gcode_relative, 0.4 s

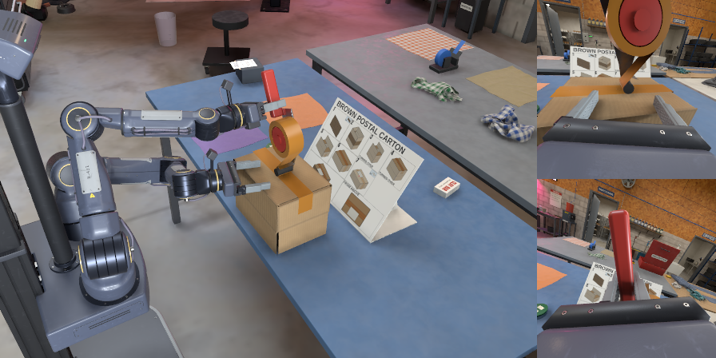R 623 -110 398, 100 0 0, 0 -90 43, 22. L 542 -150 204, 96 -26 -4, -26 -97 0, 100. Base. Camera -39 -1156 1083, 41 68 -61, 86 -51 1

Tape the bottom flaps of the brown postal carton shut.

T1 G91 G1 X0.2 Y42.4 Z-6.7 A-5.2 B-0.2 C-0.1 S0.0
T2 G91 G1 X0.0 Y0.0 Z0.0 A0.0 B0.0 C0.0 S99.9
